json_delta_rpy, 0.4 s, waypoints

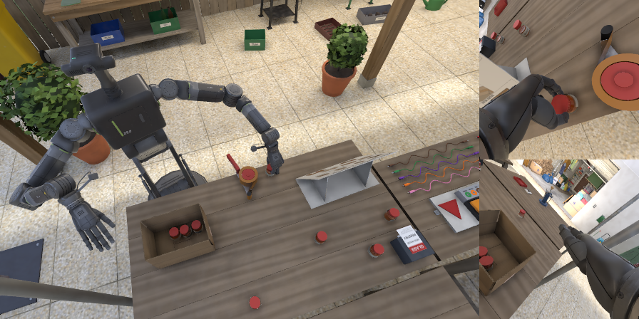R 469 -269 364, 24 4 -97, 96 13 24, 30, tips 55 104 74, 27 145 96, 5 153 102, -17 142 101, -40 124 85. L 467 530 65, -24 3 -97, -96 12 24, 39, tips 15 -20 124, 24 -73 125, 6 -75 125, -10 -41 61, -21 -40 55. Base. Camera 1010 50 1281, -48 25 -84, 54 84 -5

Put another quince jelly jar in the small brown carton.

{"right": {"position": {"x": 0.3, "y": 0.3, "z": 0.0}, "thumb": {"thumb_x": -0.6, "thumb_y": 0.4, "thumb_z": 0.1}, "index": {"index_x": -0.1, "index_y": 0.3, "index_z": 0.2}, "middle": {"middle_x": -0.1, "middle_y": 0.0, "middle_z": 0.0}, "ring": {"ring_x": -1.0, "ring_y": 3.0, "ring_z": -4.0}, "little": {"little_x": -0.2, "little_y": 1.2, "little_z": -1.0}}, "left": {"position": {"x": 0.5, "y": 0.1, "z": 19.8}, "grip": 0.25, "thumb": {"thumb_x": 0.0, "thumb_y": -13.0, "thumb_z": -2.0}, "index": {"index_x": -1.0, "index_y": 6.5, "index_z": -1.0}, "middle": {"middle_x": 0.0, "middle_y": 7.5, "middle_z": -2.0}, "ring": {"ring_x": 0.0, "ring_y": -1.0, "ring_z": -3.9}, "little": {"little_x": -0.4, "little_y": -0.9, "little_z": -3.1}}}
